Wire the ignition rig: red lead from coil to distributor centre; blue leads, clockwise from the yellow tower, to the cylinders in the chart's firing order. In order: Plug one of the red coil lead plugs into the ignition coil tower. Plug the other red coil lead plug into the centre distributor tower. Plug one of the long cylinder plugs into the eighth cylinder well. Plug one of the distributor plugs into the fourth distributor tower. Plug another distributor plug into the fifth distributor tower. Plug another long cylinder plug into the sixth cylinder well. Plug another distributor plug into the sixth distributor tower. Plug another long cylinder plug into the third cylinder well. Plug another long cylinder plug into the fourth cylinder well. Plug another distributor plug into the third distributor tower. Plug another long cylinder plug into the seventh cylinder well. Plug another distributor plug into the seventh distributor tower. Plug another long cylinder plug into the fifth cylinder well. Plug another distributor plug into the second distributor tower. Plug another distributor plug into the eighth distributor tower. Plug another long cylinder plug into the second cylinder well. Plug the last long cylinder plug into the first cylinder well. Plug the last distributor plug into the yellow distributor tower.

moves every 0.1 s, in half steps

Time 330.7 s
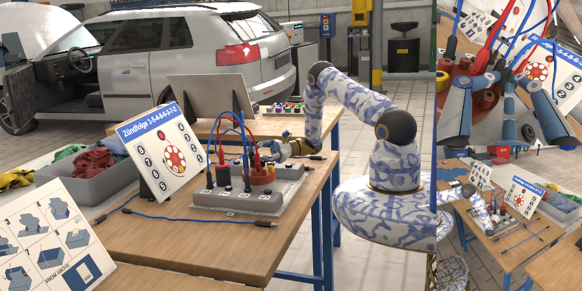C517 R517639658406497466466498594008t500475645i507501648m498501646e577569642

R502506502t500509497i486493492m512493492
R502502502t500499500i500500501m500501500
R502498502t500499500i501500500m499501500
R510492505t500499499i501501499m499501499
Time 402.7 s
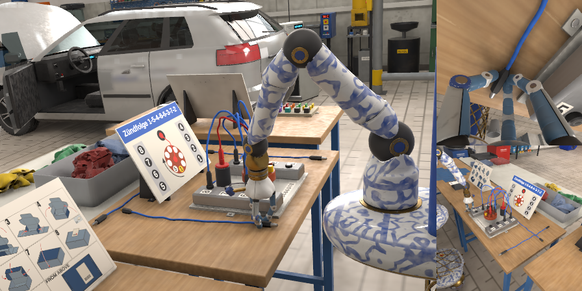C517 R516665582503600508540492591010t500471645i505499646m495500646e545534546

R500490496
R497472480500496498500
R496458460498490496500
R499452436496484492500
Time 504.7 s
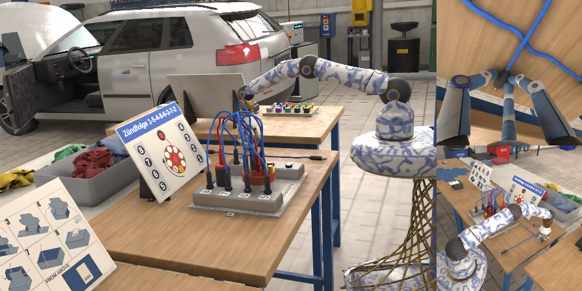C517 R517664768494600501409494542015t500469647i507503648m493503648e583573724

Rt500505500
hold
Rt500505500
Rt500506500
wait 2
Rt500506498i491496495m509496495
Rt500516494i479489485m521489485
Rt500525488i469483473m531483473
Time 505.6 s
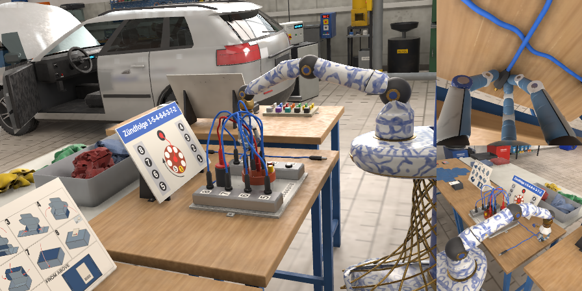C517 R517664768494600501409494542011t500472646i505502647m494501647e583573724

Rt500527488i467482470m534482469
Rt500525489m533483470
hold
hold
hold
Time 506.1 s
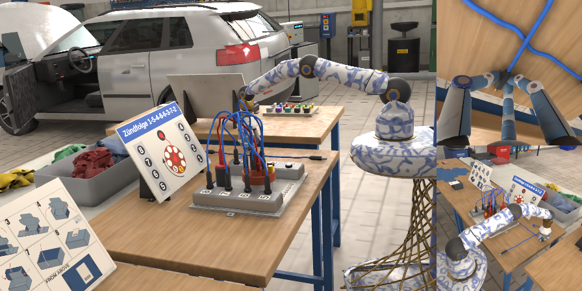C517 R517665769493600502409493541009t500473645i504501647m495501647e583573724

Re511500519
Re518502533
R498512500e520502535
Re518506535
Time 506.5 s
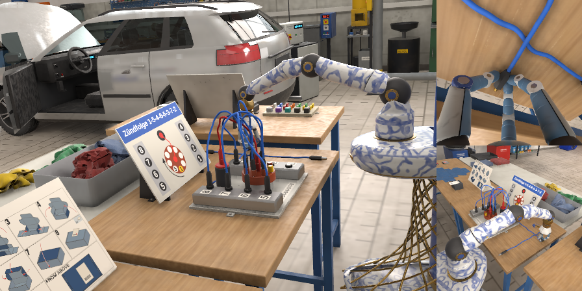C517 R517665769493600502409493541009t500473645i504501647m495501647e586573729

R498512498498500502500e518508533
R498506498e513508527
R500498500e511498515
R512482501496504500500
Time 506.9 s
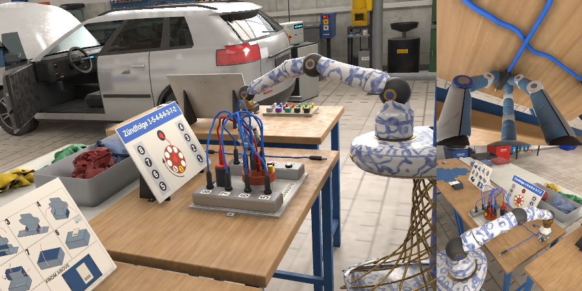C517 R517664769493600502409493541009t500473645i504501647m495501647e590573734

R530462504494508498500
R556452505488512493500
R582454502482516491500
R604460498477522489500
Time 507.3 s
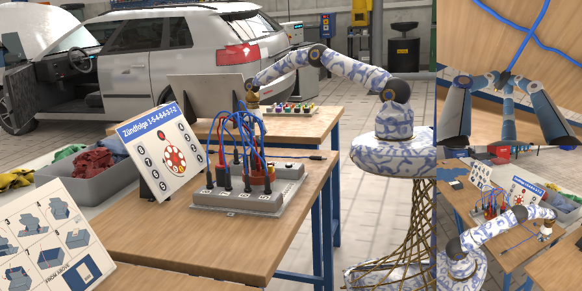C517 R526657769495600496412498548008t500474645i504502647m495501647e597563736

R621464489473526488500
R625460483471534488500
R625452483470546490500
R615442488472558494500
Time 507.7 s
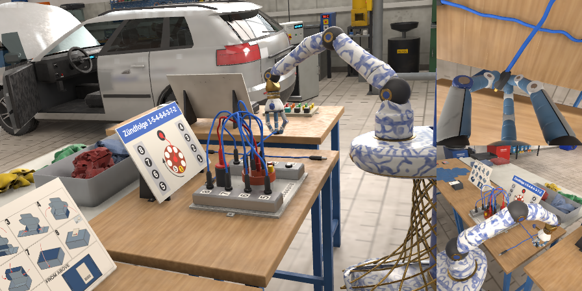C517 R555647765498597476429516569008t500474645i504502647m495501647e614547739

R598432497476570497500
R580428510480578497500e579442480
R561426521482582499500e570450474
R548426531486582501500e558454467
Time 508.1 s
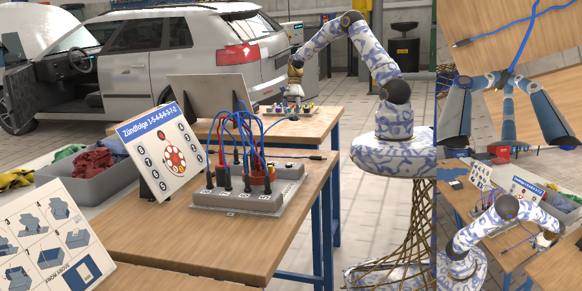C517 R571634765484593468469526591008t500475645i504501647m495501647e631533734

R542426534488582501500
R534426538488582503500
R526426539488580507500
R510422537491580514500
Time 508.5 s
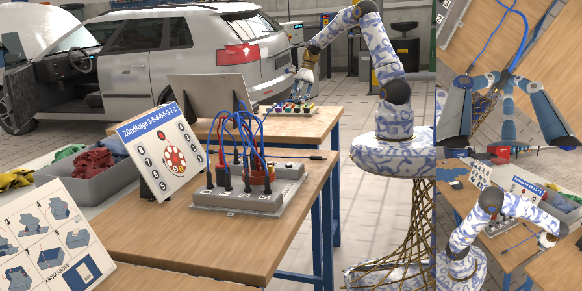C517 R579616774461589478533536587008t500475645i504501647m495501647e640525725

R488420529497578520500
R457420516507570526500
R424424502518556531500
R401436481528540532500
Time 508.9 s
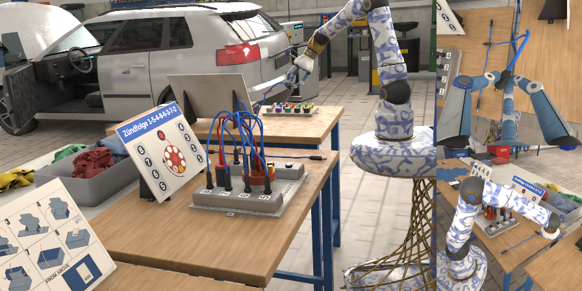C517 R572601779442582503564542564008t500475645i504501647m495501647e645518709

R388452458537524528500
R387472436539518522500
R394492418533520518500
R409514401523524515500
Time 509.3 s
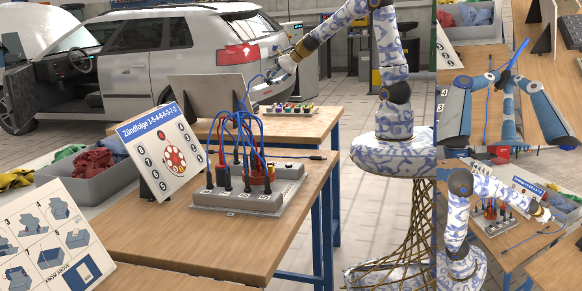C517 R546591768431563537569539561008t500475645i504501646m495501647e644515698

R424530390517526513500
R440540381511528515500
R457548375509528517500
R477552373509526517500
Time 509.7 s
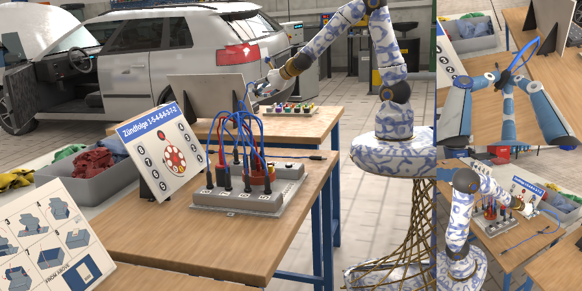C517 R533599744435551556576543549008t500475645i504501646m495501647e636517698

R495550372509524519500
R509544370511520523500
R517536369517514527500
R523526369523504527500
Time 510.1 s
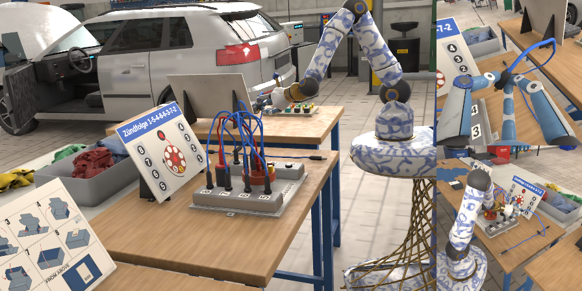C517 R534608716436535569574553542008t500475645i504501646m495501647e618523698

R527514369527494527500
R525508369531482524500
R517506369537470518500
R503514374544460506500e451546401
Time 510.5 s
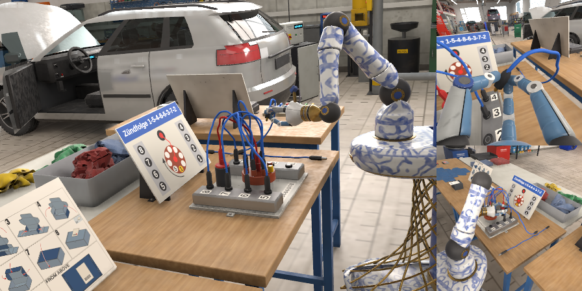C517 R538609691426511566560555558008t500475645i504501646m494501647e600534685

R486528381550452493500e471538402
R476544387555450481500e474540426
R471558398555452475500
R477566417549458477500
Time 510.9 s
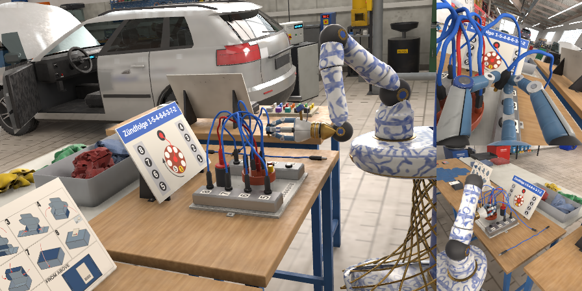C517 R534618661406498534533519592008t500475645i504501646m494501647e593543668

R487568439537466484500
R494560464523478489500
R497544484512488493500
R498526496
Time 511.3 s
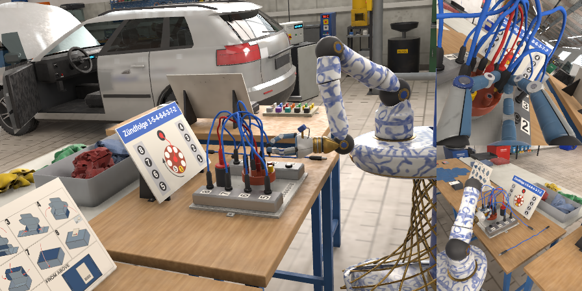C517 R532630651402501518518498598008t500475645i504501646m494501647e588552662

R500512500
hold
hold
hold
hold
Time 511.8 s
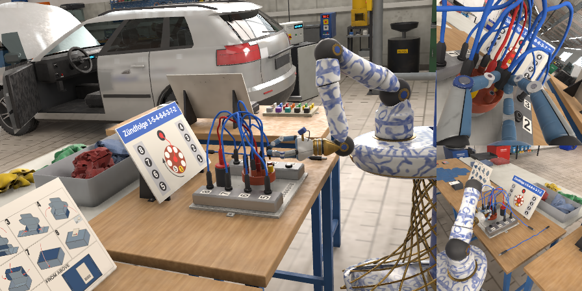C517 R532632651401502517517497599008t500475645i504501646m494501647e588553662

hold
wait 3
R500502498504500506500
R500508496507500512500
R498508494507500510500
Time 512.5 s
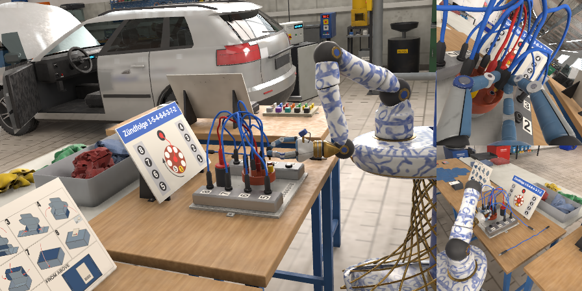C517 R532632651401499517517496598008t500475645i504501646m494501647e586556660

R498506498e499516480
R500508500500500502500e503508478
R500510500e503508480
R500510500e501508486
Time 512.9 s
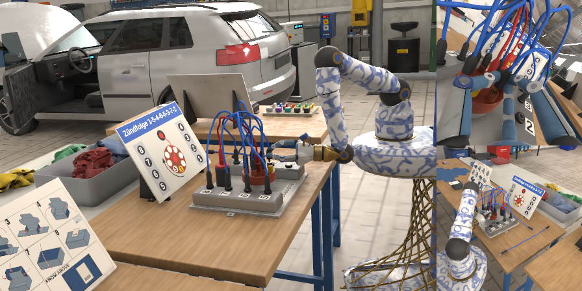C517 R531634651402495517517495598008t500475645i504501646m494501647e586559655

R502508500
R500506500
hold
hold
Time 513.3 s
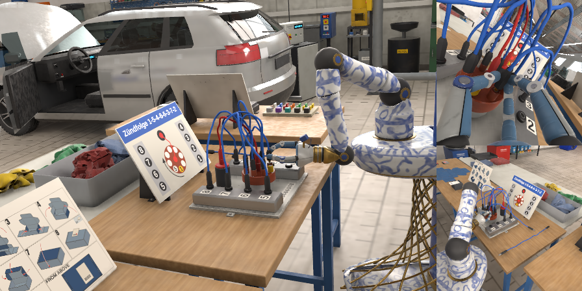C517 R531635651402495517517495598008t500475645i504501646m495501647e586559655

hold
R500506500502500502500
R500512500502500504500e501516480
R500514500e503514478
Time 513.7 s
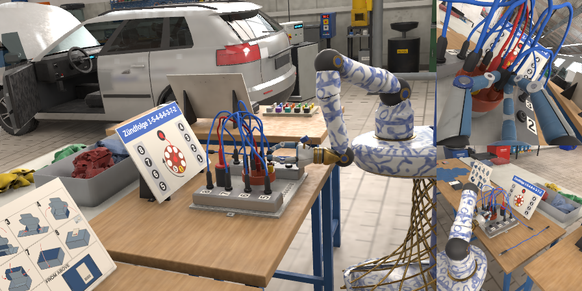C517 R532636651402493517517495598008t500475645i504501646m495501647e586561653

R500512500e505510480
R500514502e505510480
R500516500e505512480
R500518500e503512484
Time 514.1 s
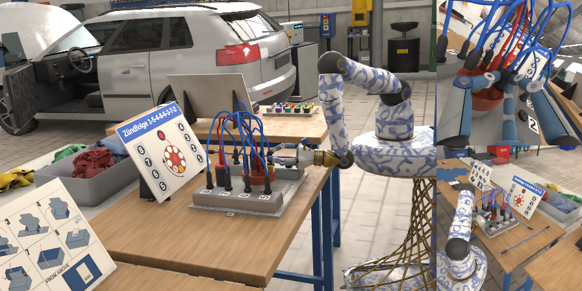C517 R532637651402492517517495598008t500475645i505501647m495501647e587562649

R500518502e505512482
R500516502e503510486
hold
hold
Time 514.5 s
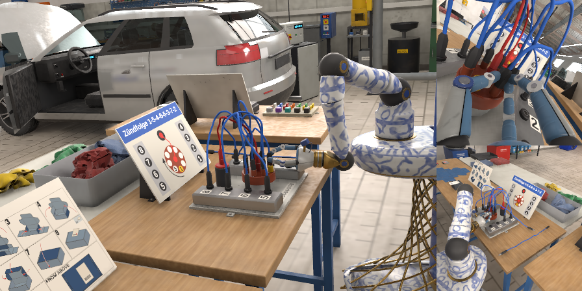C517 R532638651402491517517496598008t500474645i506501647m496501646e588563647

hold
R500508500t500514494i478489484m521489484
R500504500t500503499i496498498m504498498
R500502500t500499500i501500500m499500500
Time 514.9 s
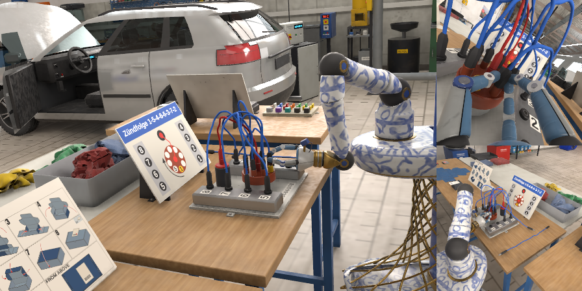C517 R532638651402492517518496598009t500474645i506502647m496501647e588563647

R500498500t500499500i501500500m499500500
R510496499t500498500i501500499m499500499e509494490
R526494495t500498500i502500499m499501499e517492479
R546488493502502498500t500492500i508505499m492505499e534486462
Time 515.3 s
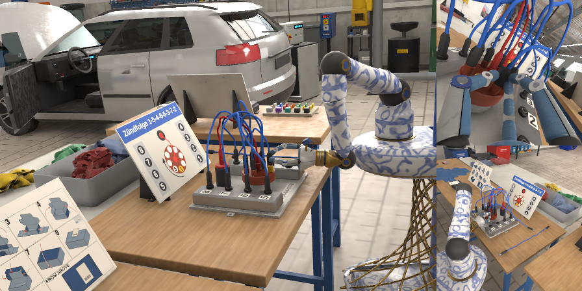C517 R533638650402493517517495598014t500471645i508503648m493502647e590562645

R560476495506506498500t500489501i514510500m485510500e555474447
R551442511522522497500t500492501i516511500m482511500e577444456
R534414532538538492500t500497501e577418490
R523406547545548482500t500501501
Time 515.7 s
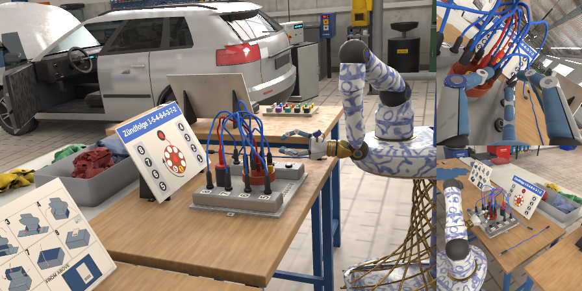C517 R545627653405493529530478593044t500461646i523512647m478512646e604550638

R513414557548548473500t500503500
R486432567542536462500t500504500i501501500m499501500
R456450580535522454500t500504500
R429464588529506451500t500505500
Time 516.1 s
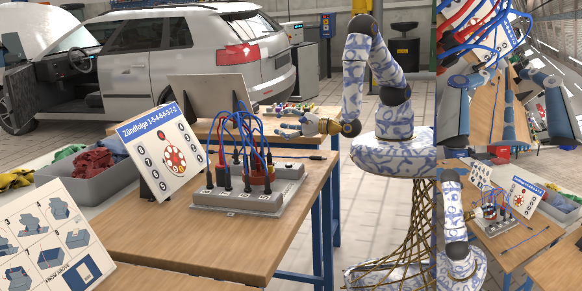C517 R542612668415503552541442570046t500465647i525514647m475514647e614533652

R413474591525490451500t500505500
R414482599525476451500t500504500
R426488608527468451500
R440496607529462449500
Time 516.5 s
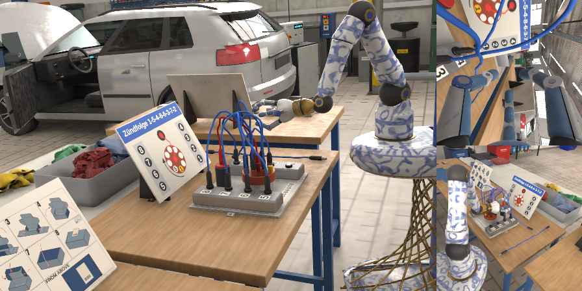C517 R524609689413524544507419558043t500470647i525514647m475514647e619523670

R451506599531458448500
R459518584529454445500
R464528568527452443500
R465536556527452441500
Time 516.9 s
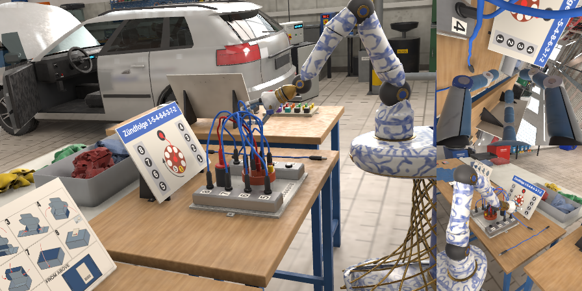C517 R516612706416547527464414537042t500471647i525514647m475514647e620521682

R463544548525454441500
R458552540523456439500
R454558534523458439500
R449566523523462439500
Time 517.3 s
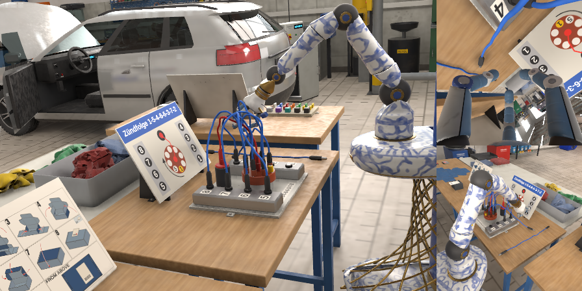C517 R507625716441580514419441498042t500471647i525514647m475514647e609528695

R445574515523466439500
R453580517525474439500
R466580528529482440500
R484574537529490447500
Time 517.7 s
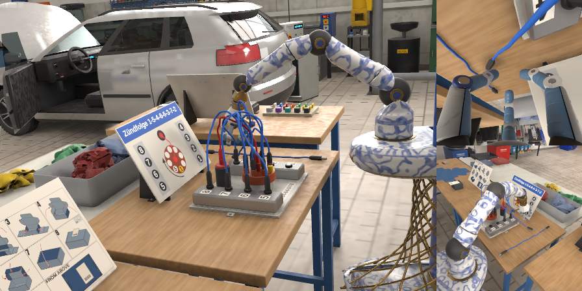C517 R498642722480595522405486472042t500471647i525514647m475514647e585551698

R498568540526496459500
R502554532519498475500
R503536520511500489500
R502518508
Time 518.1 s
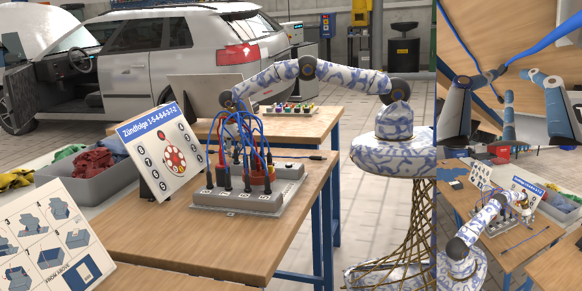C517 R499654730500594534405511470042t500471647i525514647m475514647e575570696

hold
hold
R500498500
Rt500494500i491495500m509495500
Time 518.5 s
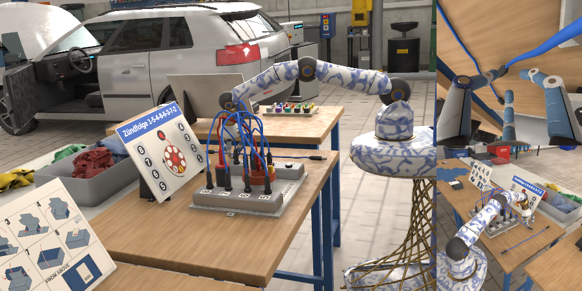C517 R499654730500594535405511471042t500471647i525514647m475514647e575571696

Ri493496501m507496501
Ri492496501m507496501
Ri491495499m509495500
Rt500499500
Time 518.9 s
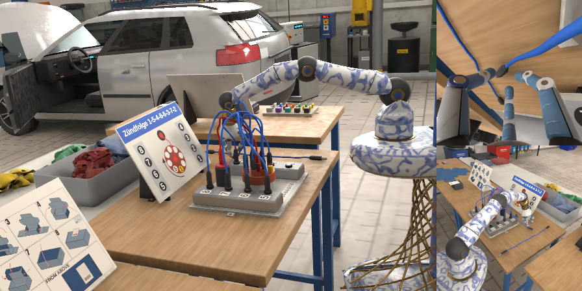C517 R499654730500594535405511471032t500465647i515509647m484509648e575571696

hold
hold
hold
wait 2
R500504502502500498500
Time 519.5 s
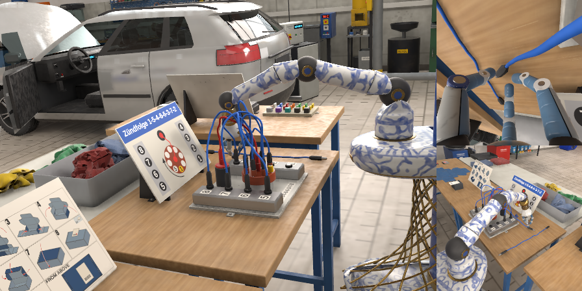C517 R499654730500594535405511471026t500464647i512507646m488507647e575571696

R500510504502500496500
R500520504502500494500
R500526506502498494500
R500526508
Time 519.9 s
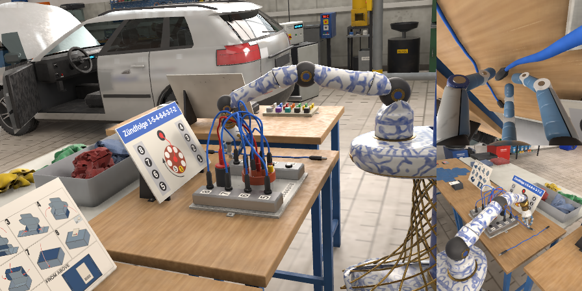C517 R499657731503593536405514471026t500464647i512507646m488507647e573576696

R499524510500500498500
R500518508
R500512504
hold
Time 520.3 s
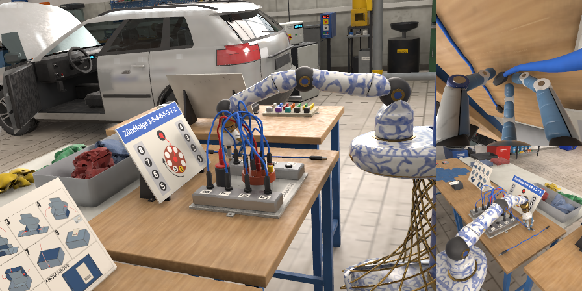C517 R498662732504593537406516471026t500464647i512507646m488507647e573580697

hold
hold
Rt500505500i496498500m505497500
hold
Rt500505500i496498500m505497499
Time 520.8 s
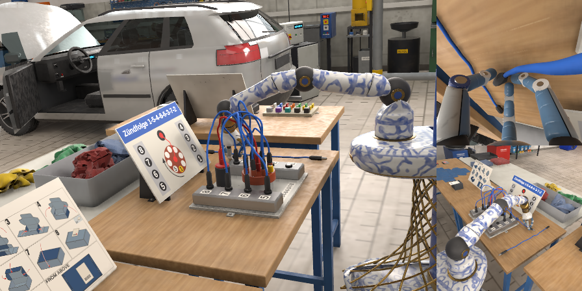C517 R499662732504593537406516471020t500468647i510506647m491505647e573580697

Rt500505500i496497500m505497499
Rt500505500i496497500
Rt500505500i495497500
Rt500506500
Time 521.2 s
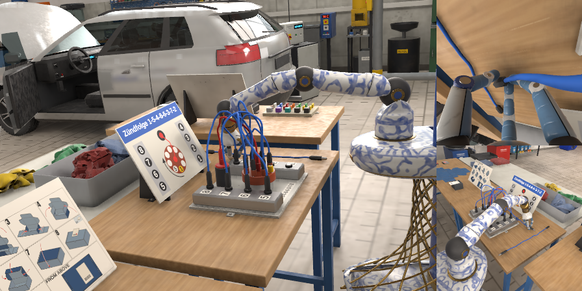C517 R499662732504593537406516471013t500472647i507503647m494503647e573580697

Rt500508497i489494493m512494493
Rt500516492i479489483m522488483
Rt500523488i472485474m530483474
Rt500521489i473486476m529484475
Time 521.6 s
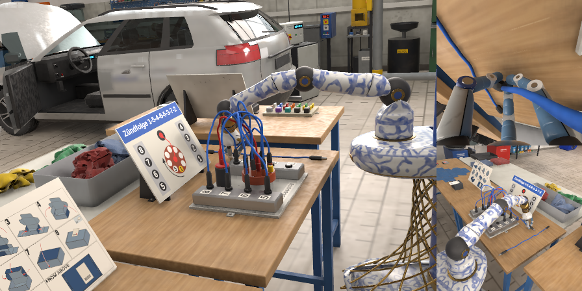C517 R499662732504593537406516471005t500479645i505499646m495501646e573580697

Rt500509496i476493483m525491482
Rt500502500i482496490m519495489
Rt500491505i499507502m501505501
Rt500498502i491502496m509500496
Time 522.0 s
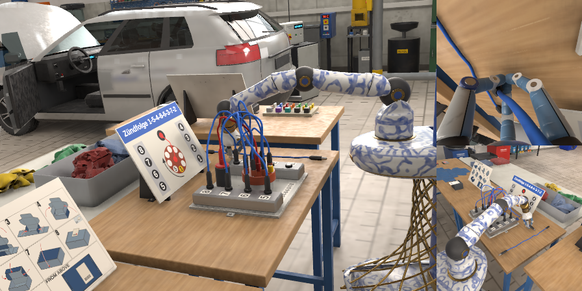C517 R499662732504593537406516471003t500484643i506497645m495497645e573580697

Rt500483503i503509500m496508500
Rt500485502i504507500m495506500
Rt500484502i505507501m495506500
Ri506505502m494504501
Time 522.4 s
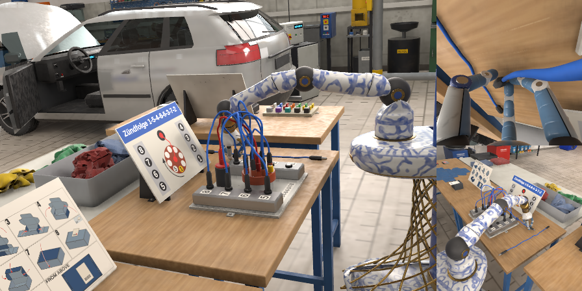C517 R499662732504593537406516471020t500467647i509505646m491505646e573580697

Rt500497500i504503501
Rm497502501
hold
hold
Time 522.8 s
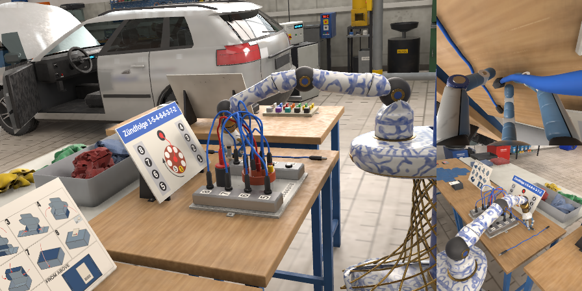C517 R499662732504593537406516471028t500464647i513508647m487507647e573580697

hold
hold
R500498504500498502500
R498498508
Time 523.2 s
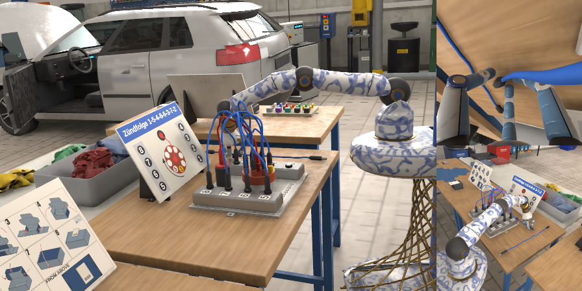C517 R498662733503593537406515470028t500464647i513508647m487507647e573579697

R497498512498496502500
R495498516498496504500
R497498514498496504500
R498498508
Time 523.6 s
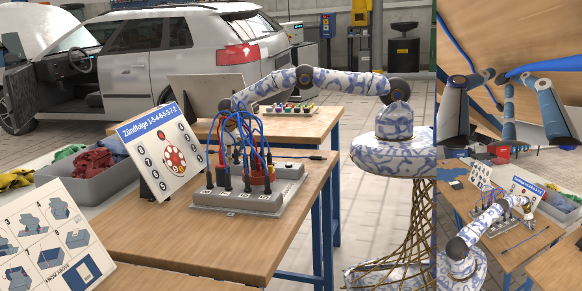C517 R498662735501593536406513468028t500464647i513508647m487507647e573578699

R498498504500498502500
hold
hold
hold
Rt500503500i497498500m503499500
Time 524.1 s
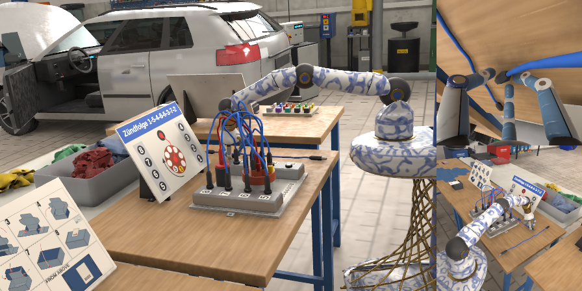C517 R497662736499594535407512466028t500464647i513508647m487507647e574578699

Rt500505500i496497500m505497500
Rt500505500i496497500
Rt500505500i495497500m505497500
Rt500505500i495498500m505497500
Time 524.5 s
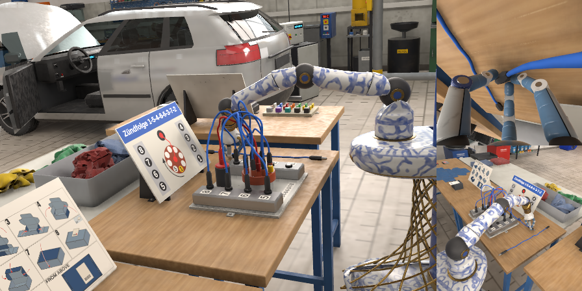C517 R497662736499594535407512466016t500470647i509505647m492505647e574578699

Rt500505500i495498500m505497500
Rt500505500i496498499
Rt500501499m504498498
Rt500510496i486492491m515492490
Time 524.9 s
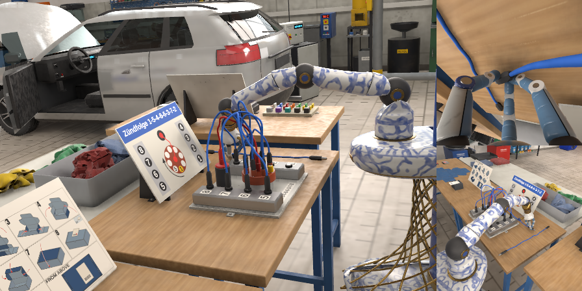C517 R497662736499594535407512466012t500473647i507504648m494504648e574578699

Rt500519491i476486481m524486480
Rt500524489i471484475m529483474
Rm528484475
hold
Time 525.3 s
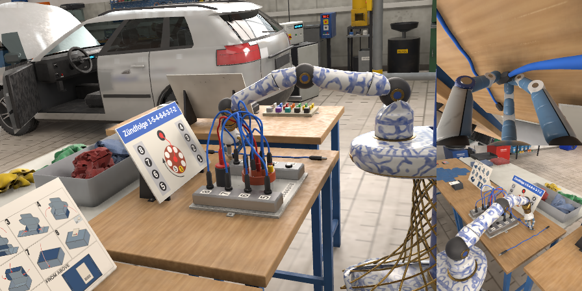C517 R497662736499594535407512466008t500475646i506502646m495502646e574578699

hold
hold
R500492500
R502484498498502500500
R508472494496504500500
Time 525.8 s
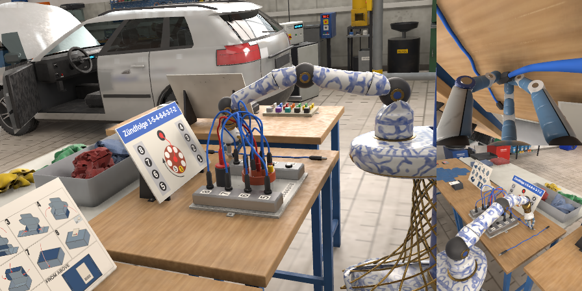C517 R497660736499594535406512467008t500475646i506502646m495502646e574577699

R517460491494508498500
R531454484488514495500
R547454475482522493500
R560458465476528491500
